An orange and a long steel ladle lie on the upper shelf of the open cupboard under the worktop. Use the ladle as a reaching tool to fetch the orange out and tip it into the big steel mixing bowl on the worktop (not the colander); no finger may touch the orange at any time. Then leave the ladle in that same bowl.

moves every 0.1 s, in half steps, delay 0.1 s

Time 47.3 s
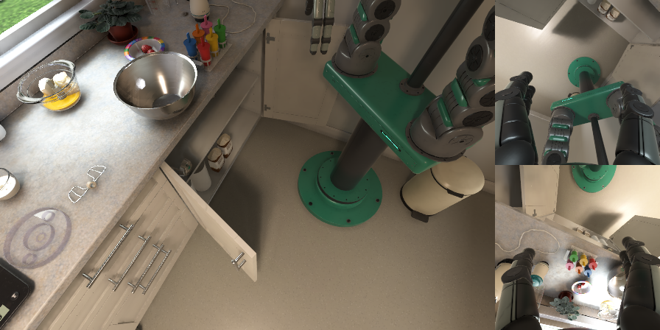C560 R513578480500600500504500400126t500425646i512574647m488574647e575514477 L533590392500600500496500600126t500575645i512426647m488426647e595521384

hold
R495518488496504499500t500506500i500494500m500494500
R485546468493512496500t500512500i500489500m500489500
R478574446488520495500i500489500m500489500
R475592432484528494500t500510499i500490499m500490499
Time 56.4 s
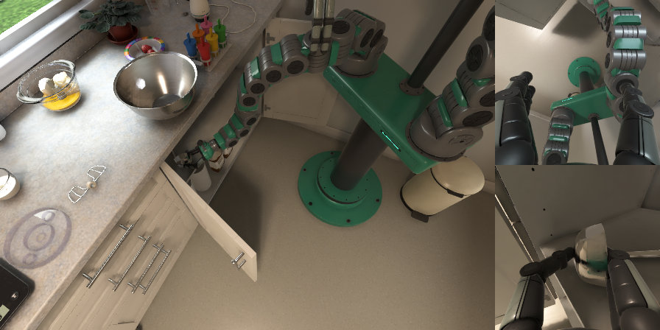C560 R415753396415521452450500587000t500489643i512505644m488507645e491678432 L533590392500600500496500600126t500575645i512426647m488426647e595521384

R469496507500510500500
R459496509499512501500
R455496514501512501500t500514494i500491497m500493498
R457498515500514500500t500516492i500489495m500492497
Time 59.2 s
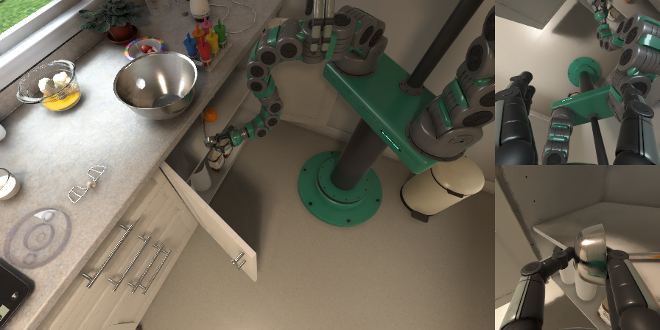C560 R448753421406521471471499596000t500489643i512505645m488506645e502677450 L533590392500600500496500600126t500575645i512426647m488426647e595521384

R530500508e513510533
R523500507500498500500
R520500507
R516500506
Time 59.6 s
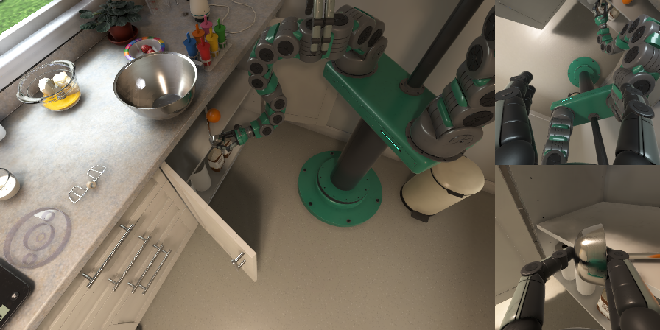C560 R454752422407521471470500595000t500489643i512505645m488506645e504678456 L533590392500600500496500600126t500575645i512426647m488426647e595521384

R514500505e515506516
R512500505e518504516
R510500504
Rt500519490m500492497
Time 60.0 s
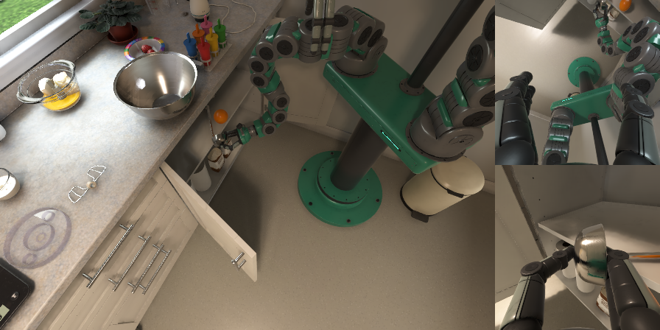C560 R457752423407521471470500595000t500489643i512505645m488506645e507679460 L533590392500600500496500600126t500575645i512426647m488426647e595521384

hold
hold
hold
hold
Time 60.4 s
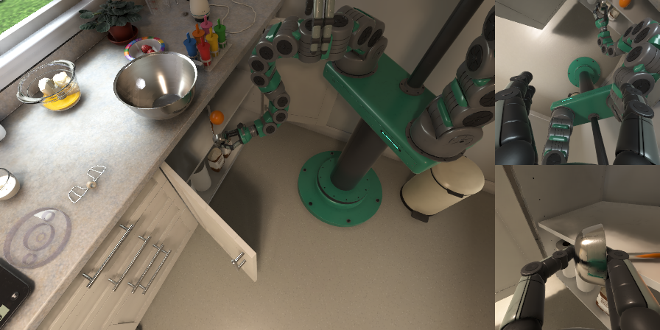C560 R457753424407521470470500595000t500489643i512505645m488506645e507679461 L533590392500600500496500600126t500575645i512426647m488426647e595521384

hold
hold
hold
R486494485504502498500
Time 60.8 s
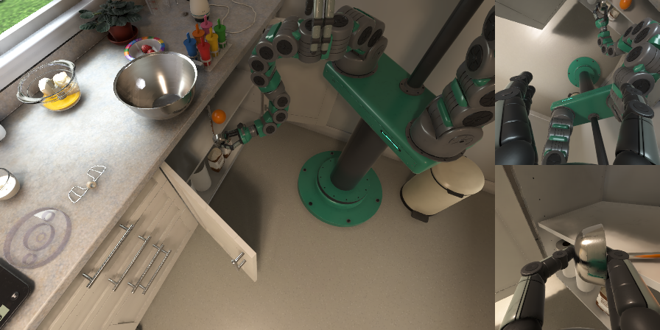C560 R457753424407521470470500595000t500489643i512505645m488506645e507679461 L533590392500600500496500600126t500575645i512426647m488426647e595521384

R471490469507504495500
R456484456508508491500i500485492m500493498e484450413
R446478452509514490500e487438395
R444472458512522489500e494428374
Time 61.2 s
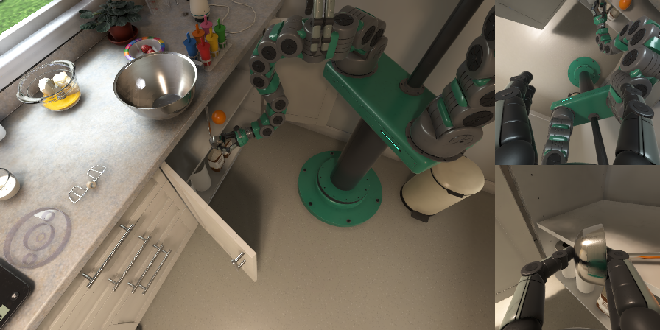C560 R452751419407524474472497596000t500489643i512506645m488506645e505674451 L533590392500600500496500600126t500575645i512426647m488426647e595521384

R450470466513530488500e506426364
R453468474512536487500e515428363
R456470483512538487500e525438375
R461472487511538488500e532450386
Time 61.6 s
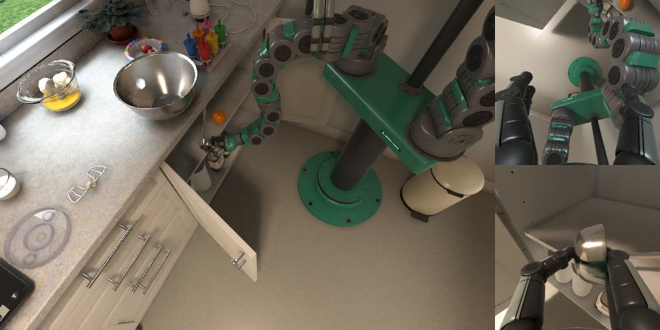C560 R439745412406534496493490599000t500489643i512505645m488506646e507657420 L533590392500600500496500600126t500575645i512426647m488426647e595521384

R464476489511540488500
R467482492508540488500
R469484496505540488500
R469486499502538489500
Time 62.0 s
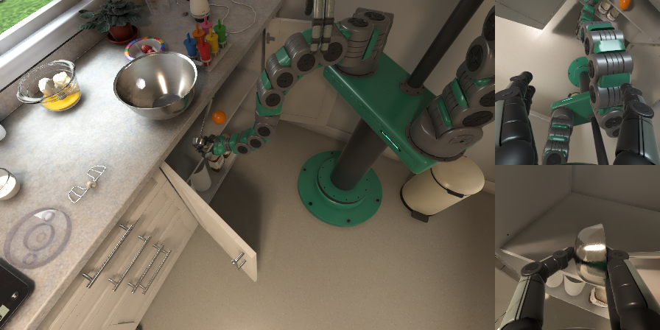C560 R432741411410540520515485598000t500489643i512505644m488506646e511653404 L533590392500600500496500600126t500575645i512426647m488426647e595521384

R470488497501538490500
R472492502500538492500
R473498506500538492500
R474502509497538492500
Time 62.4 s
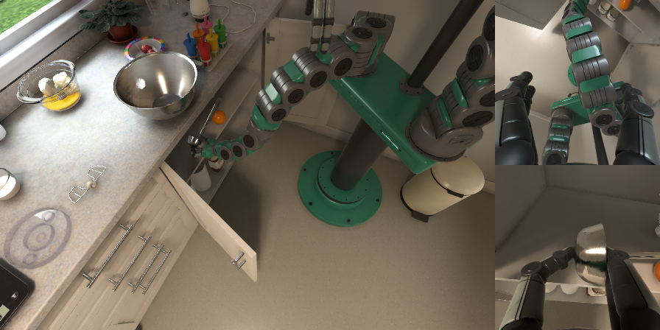C560 R426739411422545543540483590000t500489643i512505644m488506646e511652389 L533590392500600500496500600126t500575645i512426647m488426647e595521384

R474504509494538492500
R477510511492536491500
R479516511487534491500
R484520509483530493500
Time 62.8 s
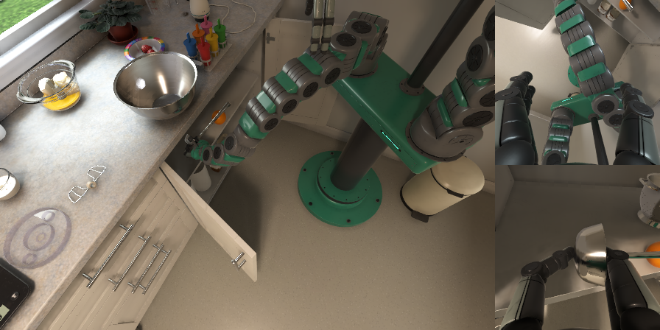C560 R421740413439552560562483577000t500489643i512505644m488506646e503656384 L533590392500600500496500600126t500575645i512426647m488426647e595521384

R486528509477526493500
R491532510474524493500
R492530512473520495500
R495532512473516495500
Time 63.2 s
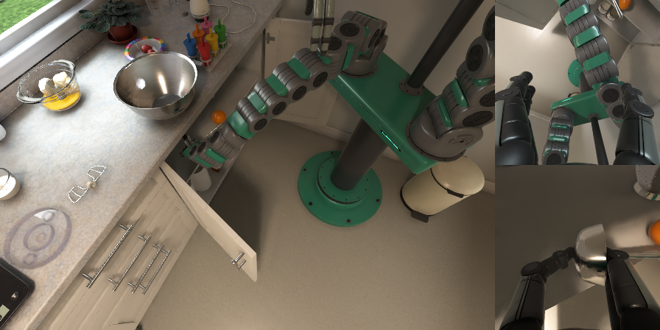C560 R418745415455565562575490565000t500489643i512505644m488506646e495659387 L533590392500600500496500600126t500575645i512426647m488426647e595521384

R496528507476512497500
R497522503482508500500
R499516501487502499500
hold
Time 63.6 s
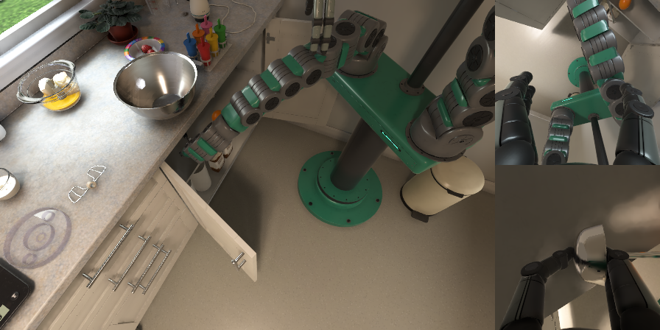C560 R418752416462575554581499558000t500489643i512505644m488506646e490658393 L533590392500600500496500600126t500575645i512426647m488426647e595521384

hold
hold
hold
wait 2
R501502501
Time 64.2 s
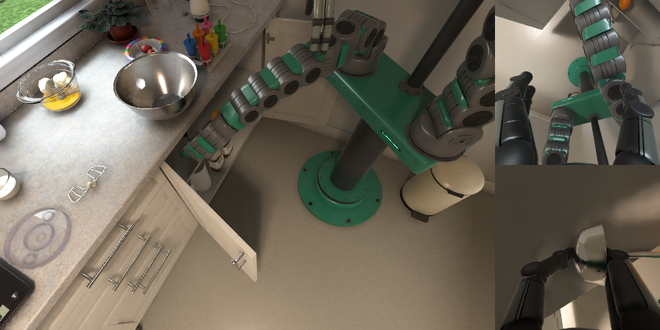C560 R418753417462577552581500558000t500489643i512505644m488506646e490657394 L533590392500600500496500600126t500575645i512426647m488426647e595521384

hold
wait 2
Rt500510495i500492496m500497498
Rt500501500i500499500m500499500
Rt500499500i500501500m500501500
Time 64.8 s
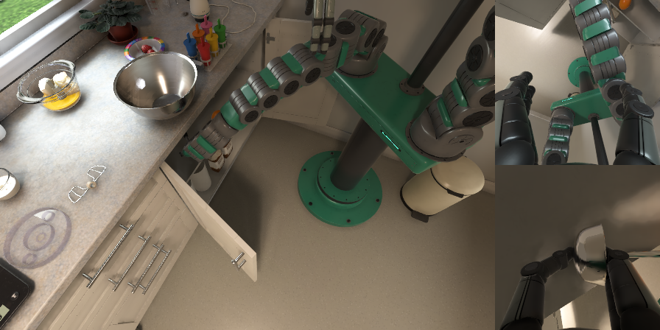C560 R418753417463577552581500558000t500489644i512505644m488507646e490657394 L533590392500600500496500600126t500575645i512426647m488426647e595521384

Rt500498500i500502500m500502500
Rt500498499i500503500m500502500
Rt500498500i500503500m500503500
Rt500491501i500512501m500514500
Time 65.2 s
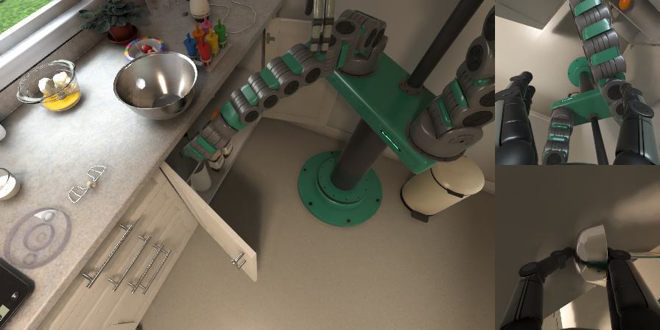C560 R418753417463577552581500558005t500486644i512507644m488509646e490657395 L533590392500600500496500600126t500575645i512426647m488426647e595521384

Rt500484502i500518502m500519501
Rt500480502i500522502m500521501
Ri500517502m500515501
Rt500493500i500511500
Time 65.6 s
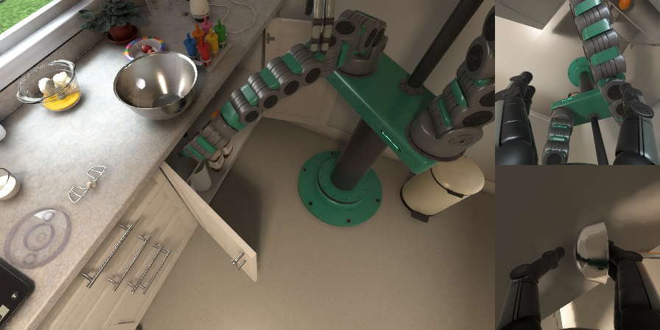C560 R418753417463577552581500558039t500470646i512525646m488527647e490658394 L533590392500600500496500600126t500575645i512426647m488426647e595521384

Ri500505500m500504500
hold
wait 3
R501500501
R503500503
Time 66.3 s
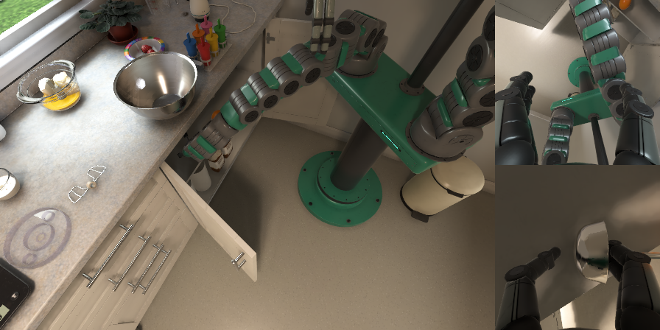C560 R418753417463577552581500558049t500466645i512532647m488533647e490658394 L533590392500600500496500600126t500575645i512426647m488426647e595521384

R503500503
R504500504
R504500504
R504500504
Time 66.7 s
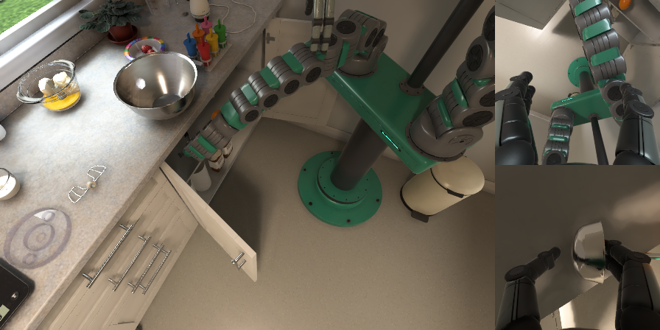C560 R419753417462577552581500559049t500466645i512532647m488533647e490657395 L533590392500600500496500600126t500575645i512426647m488426647e595521384

R504500504
R504500504
R504500501
R504500501
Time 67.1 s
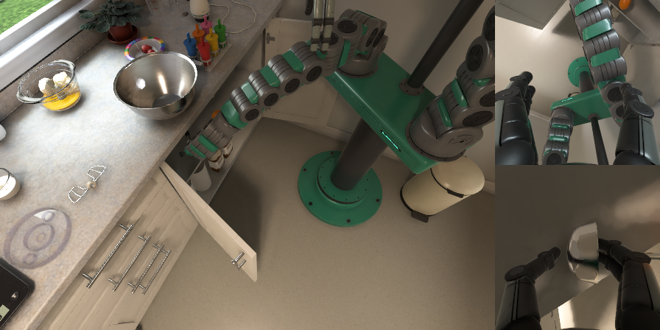C560 R420753418463577552581500558049t500466645i512532647m488533647e490656395 L533590392500600500496500600126t500575645i512426647m488426647e595521384

R504500501
R504500504
Rt500497500i500503500m500503500
hold
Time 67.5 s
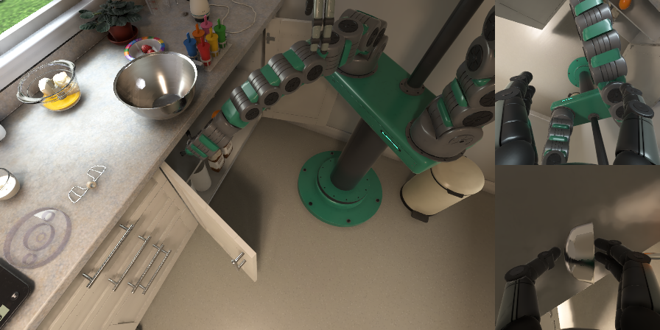C560 R421753419462577552581500558050t500466645i512532647m488533647e491655395 L533590392500600500496500600126t500575645i512426647m488426647e595521384

hold
hold
R504496498
R511490497
R518478489
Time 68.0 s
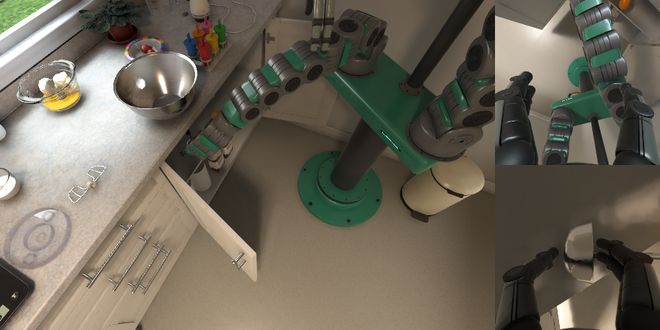C560 R421753419463577552581500558055t500464645i512535646m488536647e491655395 L533590392500600500496500600126t500575645i512426647m488426647e595521384

R521464479
R526452467497504503500t500505500i500495500m500494500
R537444461498508509500t500511500i500489500m500488500
R546456466497514516500t500512500i500488500m500488500
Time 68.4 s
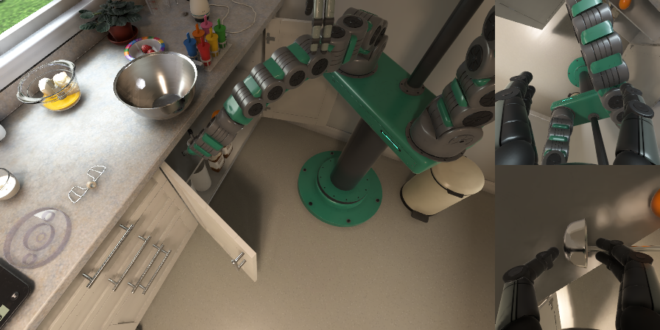C560 R425746415462577551581501558054t500464645i512535646m488535647e494647392 L533590392500600500496500600126t500575645i512426647m488426647e595521384

R545476476493520523500t500502500i500499500m500499500
R542494489492526527500t500507499i500495499m500494499e552504474
R545504495493526529500t500502500i500498500m500497500
R544504496492526530500t500504499m500496499
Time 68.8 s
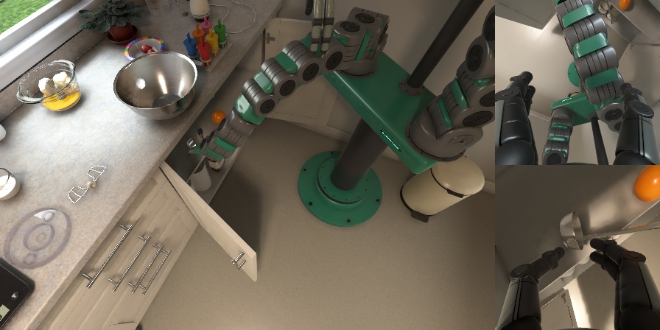C560 R434740410457573553587517547037t500473645i512527646m488527647e503641387 L533590392500600500496500600126t500575645i512426647m488426647e595521384

R541506496492526530500t500511497i500490498m500490498
R541506496492526530500t500502500i500497500m500498500
R542506495493524532500t500506499i500495499m500495499
R540506498493524532500t500496502i500502501m500503501
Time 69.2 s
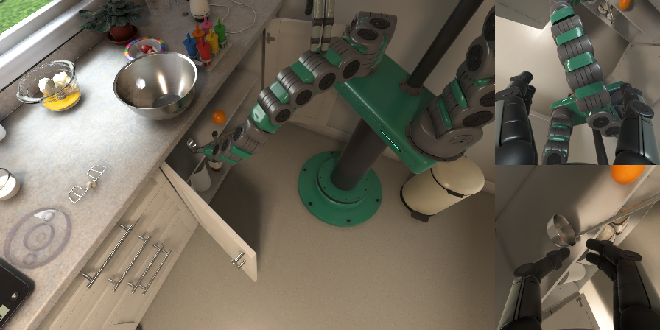C560 R443741409452567557588538529020t500482644i512519645m488519646e515646382 L533590392500600500496500600126t500575645i512426647m488426647e595521384

R537508501492524530500m500502501
R533510508492524530500
R532512515492524530500e539536484
R531516522492524530500e526532489
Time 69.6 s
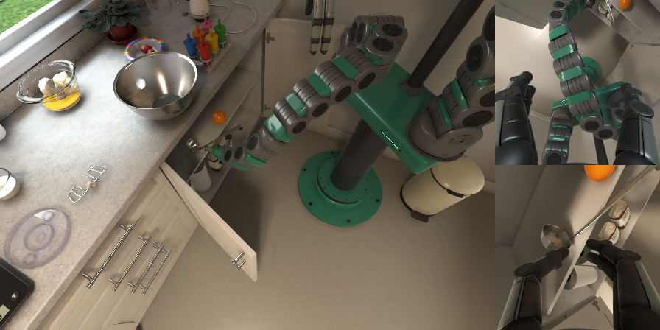C560 R451743409448560561581558512025t500478645i512521646m488521647e527653377 L533590392500600500496500600126t500575645i512426647m488426647e595521384

R528520525492524530500e515530492
R523520534492526530500e508532494
R522524541492526530500e507536498
R521526546492524530500e504538501
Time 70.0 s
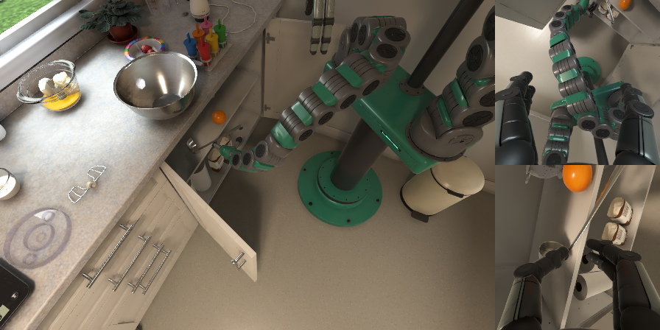C560 R456746415447552567567574495026t500478645i512521646m488521647e531659376 L533590392500600500496500600126t500575645i512426647m488426647e595521384

R521528548492524530500e503542503
R520528547490524529500e499538504
R520528547490524529500e499540504
R518526543493522526500e493534505
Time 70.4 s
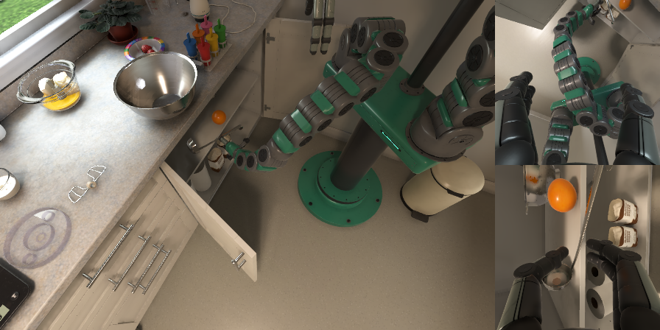C560 R461752426449544574544587478026t500478645i512521646m488521647e532670377 L533590392500600500496500600126t500575645i512426647m488426647e595521384

R515520535494518522500e493528505
R508512524495512514500
hold
R501500501499502501500
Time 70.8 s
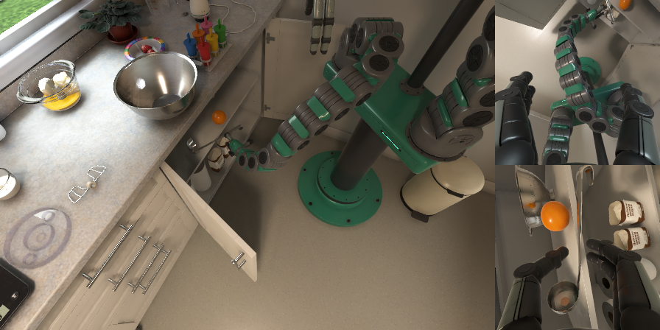C560 R464756432451540578530591471026t500478645i512521646m488521647e531674377 L533590392500600500496500600126t500575645i512426647m488426647e595521384

hold
R500500500
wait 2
R499500499
hold
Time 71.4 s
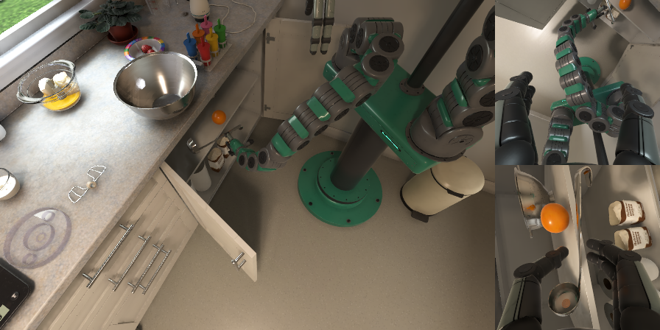C560 R464756433452541578529591470026t500478645i512521646m488521647e531674377 L533590392500600500496500600126t500575645i512426647m488426647e595521384

hold
hold
R496506510500500503500t500502500i500499500m500498500e493506505
R490514520502498504500t500505498i500497499m500495498e485514511
R482522532500498506500t500502500i500499500m500498500e487526518
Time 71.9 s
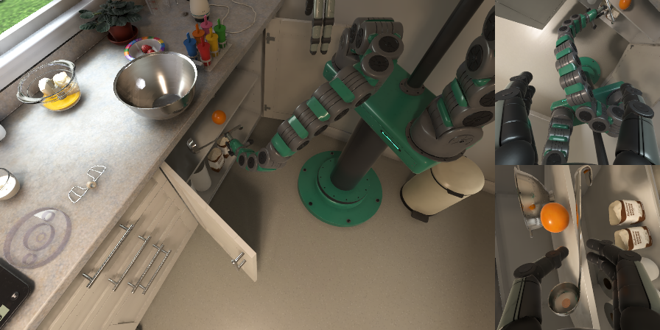C560 R463756433452540578528591470026t500478645i512521646m488521647e530674377 L533590392500600500496500600126t500575645i512426647m488426647e595521384

R479524535499498507500t500499500m500501500e487530521
R479522535500498506500t500498501m500502501e480524522
R483518531500498503500e480516520
R486512522
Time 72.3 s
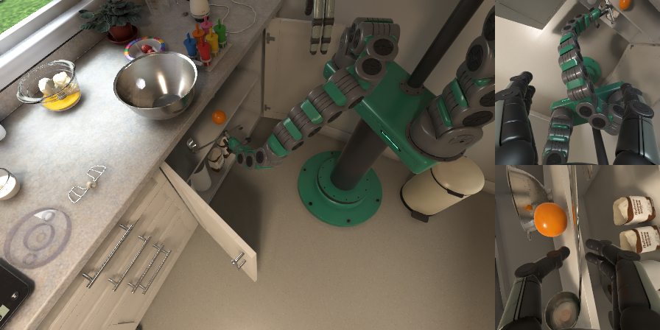C560 R459760440449538577525593471023t500479645i512520646m488519646e527680381 L533590392500600500496500600126t500575645i512426647m488426647e595521384

R488508516
hold
hold
hold
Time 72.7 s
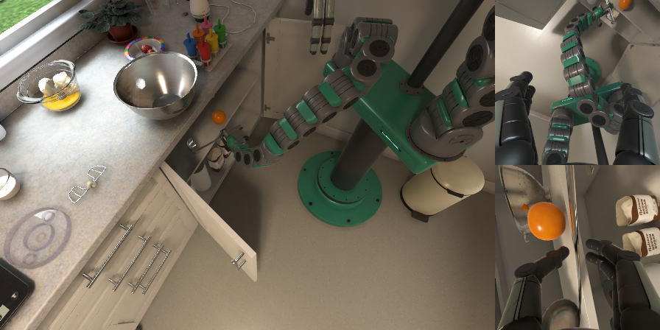C560 R457763443449537577525593471024t500479645i512520646m488520647e525682384 L533590392500600500496500600126t500575645i512426647m488426647e595521384

hold
Rt500503500i500498500m500497500
R501498499t500505500i500496500m500495500
Rt500505500m500495500
Rt500505500i500496500m500494500
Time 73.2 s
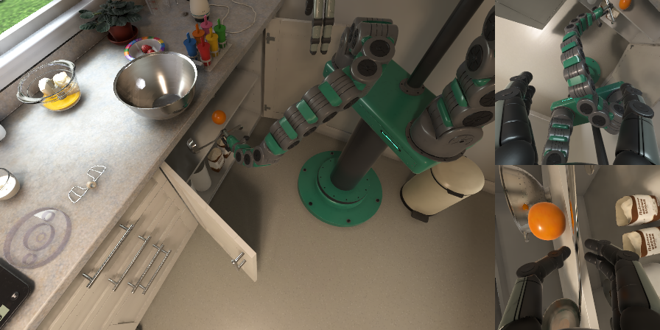C560 R457762443448538577525593471018t500482645i512518646m488517647e525681383 L533590392500600500496500600126t500575645i512426647m488426647e595521384

Rt500505500i500496500m500494500
Rt500505500i500496500m500494500
Rt500505500i500496500m500494500
Rt500505500i500496500m500494500
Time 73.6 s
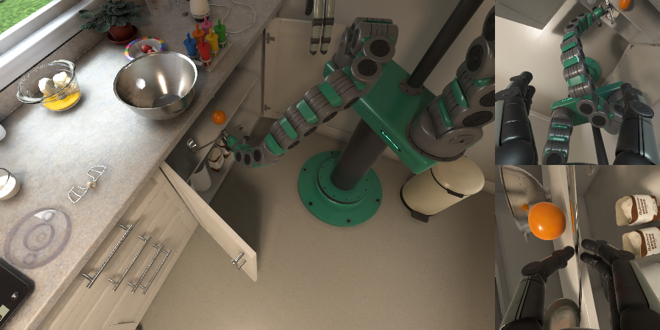C560 R457762443448538577525593471007t500488645i512513646m488511647e525681383 L533590392500600500496500600126t500575645i512426647m488426647e595521384

Rt500505500i500496500m500494500
Rt500503500i500496500
Rt500499500i500496500m500499499
Rt500499499i500496500
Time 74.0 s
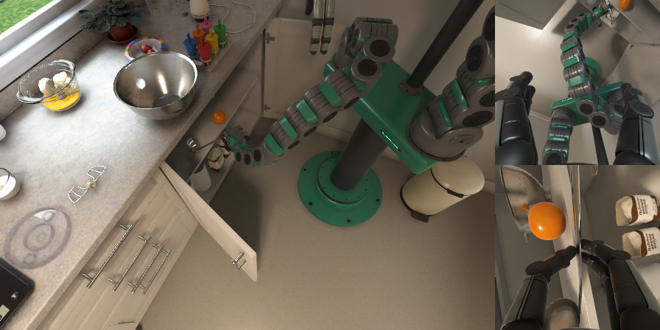C560 R457762443448538577525593471000t500491646i512509646m488507648e525681383 L533590392500600500496500600126t500575645i512426647m488426647e595521384

Ri500495500
Rt500511496i500495498m500491497
Rt500519492i500490495m500486494
Rt500524488i500486492m500481491
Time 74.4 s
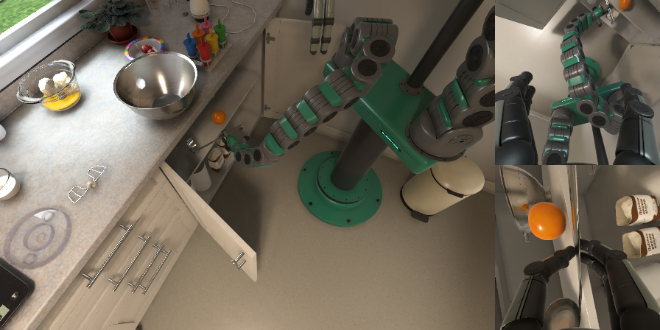C560 R457762443449538577525593471000t500491645i512506647m488506647e525681383 L533590392500600500496500600126t500575645i512426647m488426647e595521384

Rm500481490
R500496500i500485492m500480490
R500486500
R501474499501500501500
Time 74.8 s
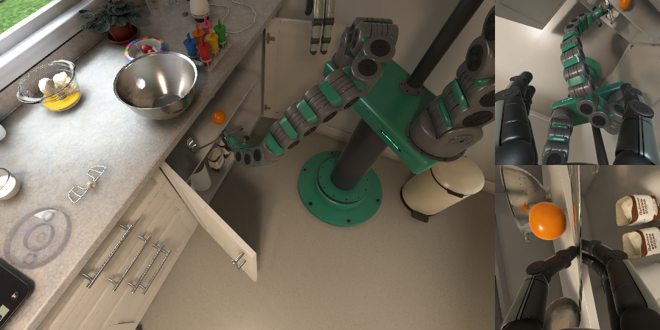C560 R457762443448538577525593471000t500493645i512506646m488506647e525681383 L533590392500600500496500600126t500575645i512426647m488426647e595521384

R505460497504500504500
R511450497510500506500
R514444494512500508500t500520489i500488494m500478489
R512446492512500508500
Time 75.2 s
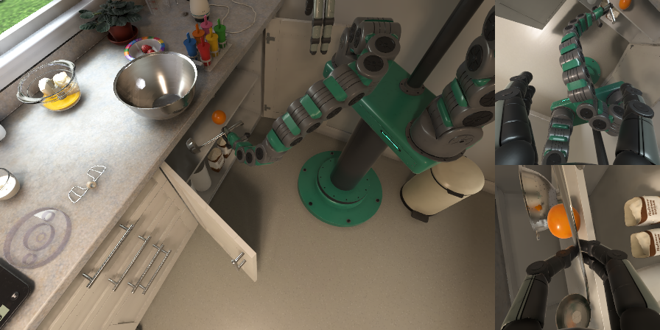C560 R459751442447532578522595476000t500493645i512504645m488508648e528674382 L533590392500600500496500600126t500575645i512426647m488426647e595521384

R508464497507502507500
hold
hold
Rm500477488
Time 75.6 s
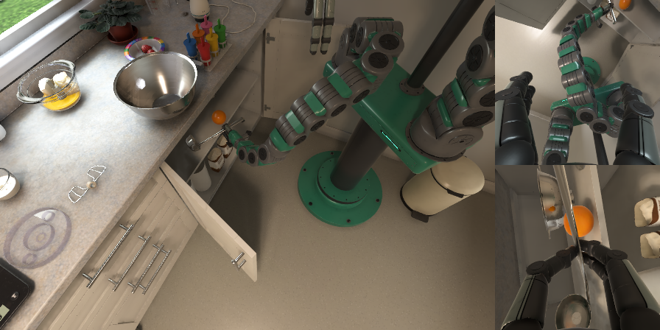C560 R460747442447528580519596479000t500493645i512504645m488508648e529672381 L533590392500600500496500600126t500575645i512426647m488426647e595521384

hold
R499504499493500496500
R496508499485498490500
R494510500478498486500e467440537
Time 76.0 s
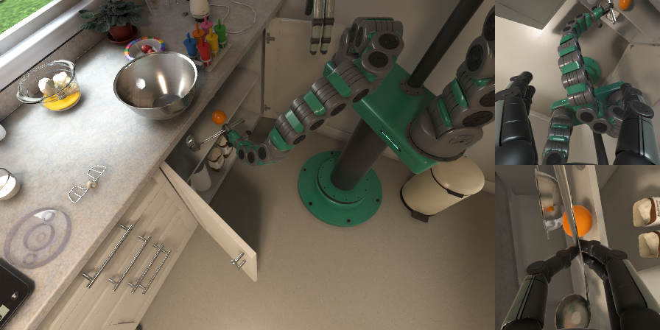C560 R460747441447531579521595477000t500493645i512504645m488507648e529672382 L533590392500600500496500600126t500575645i512426647m488426647e595521384

R493510502473500482500i500489495m500476487e449426551
R490510499470500479500e438420560
R490512499470498479500e435426568
R492514500472498480500e433432572
